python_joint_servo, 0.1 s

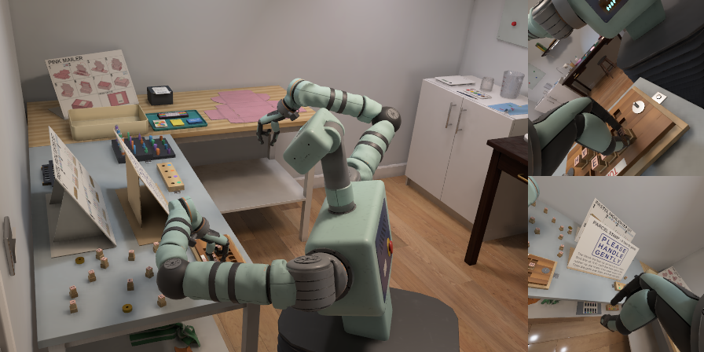R joints 91 132 -49 124 136 -82 48, 398 -400 303, 0 0 -100, 100 0 0, 10, tips 13 23 104, 13 55 105, 5 36 62. L joints 92 27 -67 84 -95 96 82, 433 -62 49, -2 2 -100, 78 63 0, 3, tips 13 -27 105, 13 -49 106, 6 -37 56. Torso joints 140. Base. Camera -17 1149 970, 23 -87 -44, -96 -29 5
right.servo_j([1.582, 2.309, -0.859, 2.159, 2.369, -1.426, 0.837])
right.gripper.move(0.010)
right.move_thumb(0.013, 0.023, 0.104)
right.move_index(0.013, 0.055, 0.105)
right.move_middle(0.005, 0.036, 0.062)
left.servo_j([1.600, 0.472, -1.170, 1.460, -1.662, 1.672, 1.429])
left.gripper.move(0.003)
left.move_thumb(0.013, -0.027, 0.105)
left.move_index(0.013, -0.049, 0.106)
left.move_middle(0.006, -0.037, 0.056)
torso.move(0.140)
base.move(0.000, 0.000, 0.000)

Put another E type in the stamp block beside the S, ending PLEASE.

right.gripper.move(0.011)
right.move_index(0.012, 0.055, 0.105)
left.servo_j([1.560, 0.493, -1.149, 1.479, -1.648, 1.643, 1.405])
left.gripper.move(0.000)
left.move_thumb(0.013, -0.035, 0.103)
left.move_index(0.014, -0.041, 0.103)
left.move_middle(0.006, -0.037, 0.057)
